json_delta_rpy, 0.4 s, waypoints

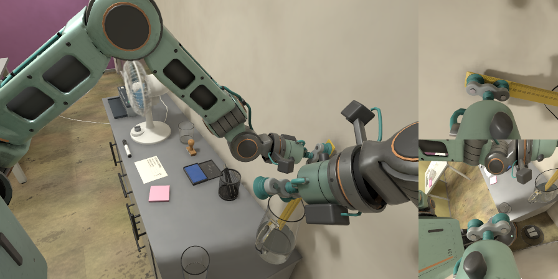R 486 -40 1278, -22 67 -71, 89 -15 -42, 40. L 723 47 1187, 87 -46 -18, -16 8 -98, 0. Camera 282 -209 1541, 39 71 -59, 89 -46 3

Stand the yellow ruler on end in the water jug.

{"right": {"position": {"x": 0.0, "y": 0.5, "z": 0.1}}, "left": {"position": {"x": 3.1, "y": -1.1, "z": -84.3}, "rotation": {"roll": 0.3, "pitch": 0.3, "yaw": 0.0}}}
